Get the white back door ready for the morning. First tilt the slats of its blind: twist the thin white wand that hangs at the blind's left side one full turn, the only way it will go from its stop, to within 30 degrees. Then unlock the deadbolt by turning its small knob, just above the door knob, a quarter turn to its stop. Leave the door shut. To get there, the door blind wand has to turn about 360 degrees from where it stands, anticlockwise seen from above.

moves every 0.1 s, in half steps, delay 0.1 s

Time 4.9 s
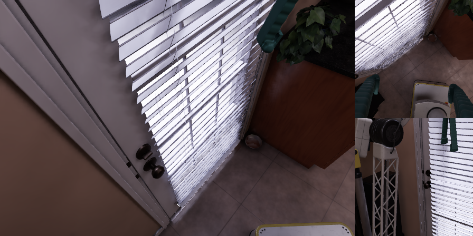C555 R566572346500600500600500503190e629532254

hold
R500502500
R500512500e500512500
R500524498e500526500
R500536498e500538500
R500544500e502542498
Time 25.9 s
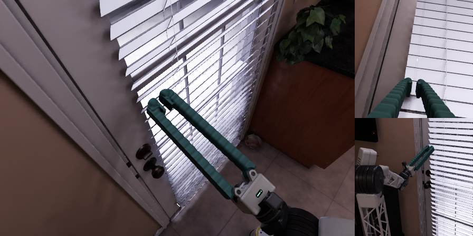C555 R479593330430466562566499575011e664576227

R502498500498480502500
R502496500498482502492
R504496500498484500500
R502496500498482500500
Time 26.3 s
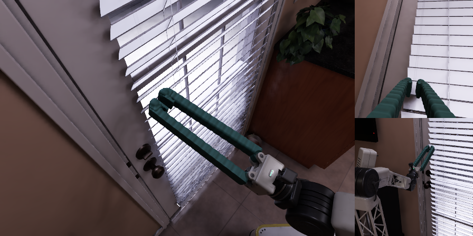C555 R479593330419466548551499586011e666577221

R502496500498482502500
R502496502498484502500
R502496502498482502500
R500496502498478502500
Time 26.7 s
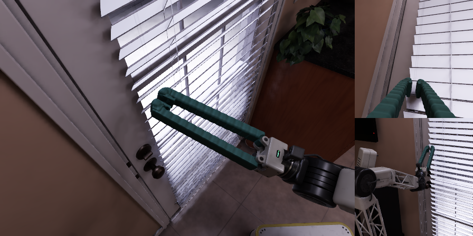C555 R479593330411466532534499594011e661576218

R500496502498480502500
R500496502498478502500
R500496502498476502500
R500496500498478502500
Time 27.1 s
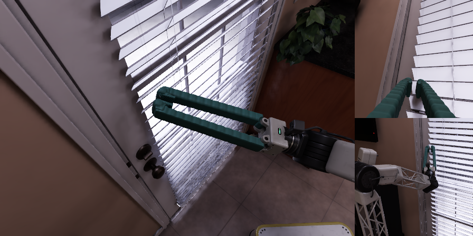C555 R479593330406467512513499599011e650575224

R500496502498484504500
R500498500498492504500
hold
R500498500500502502500
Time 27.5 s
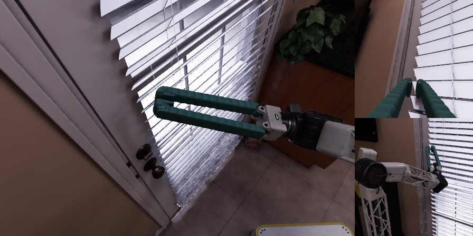C555 R479593330406466505505500600011e646575230

hold
hold
hold
R500498502500500500510
R500498502500500500507
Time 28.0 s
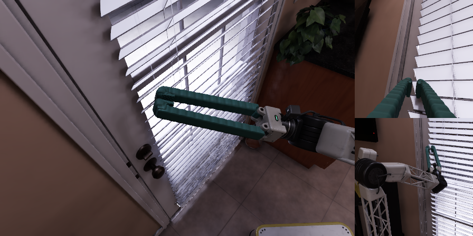C555 R479593330406466505505500600011e645575230

hold
R500498500
R500498500500504500500
R500500500500512500500
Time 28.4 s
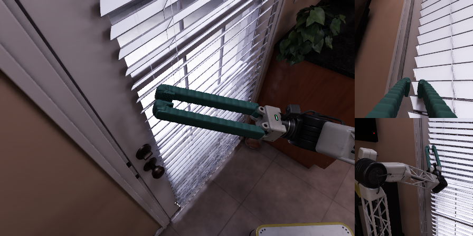C555 R479593330406466505505500600019e646575229

R500500498500520500500
R500500498500526500500
R502498498500530500500
R502500498498532498500
